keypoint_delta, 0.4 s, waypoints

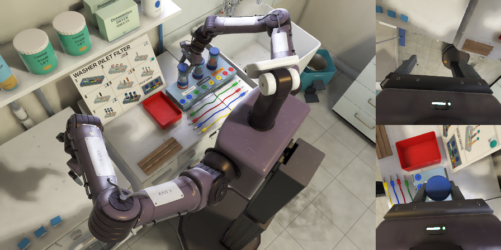R 29 1157 1007, -43 87 -25, -50 0 86, 54. L -284 994 404, 0 100 0, 62 0 79, 110. Base. Camera 1320, 4 86 51, 100 -5 0

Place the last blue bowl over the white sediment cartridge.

R500512499493500514507500490 L500500500 B500500500
